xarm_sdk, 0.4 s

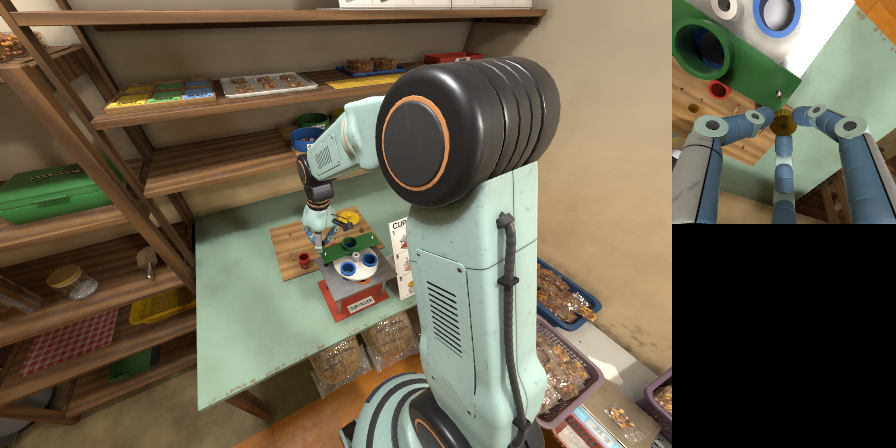R 467 36 1067, 1 2 -100, -7 100 2, 20, tips 0 -19 146, 16 8 146, -15 8 146. Base. Head -24 44. Camera 43 176 1576, 65 -30 -70, -41 -91 0
arm.set_servo_cartesian([467.4, 36.4, 1066.5, 178.8, 0.4, -175.9])
arm.set_gripper_position(121)
arm.move_thumb(0.0, -19.1, 146.0)
arm.move_index(15.9, 8.3, 146.1)
arm.move_middle(-15.0, 8.5, 145.9)
base.move(0.0, 0.0, 0.0)
head.move(-24.3, 44.1)

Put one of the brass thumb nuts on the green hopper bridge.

arm.set_servo_cartesian([456.9, 24.1, 1063.5, 179.4, 1.2, -163.4])
arm.set_gripper_position(32)
arm.move_thumb(0.0, -7.1, 140.7)
arm.move_index(0.5, -1.1, 137.1)
arm.move_middle(0.8, 0.1, 137.8)
head.move(-24.2, 44.1)
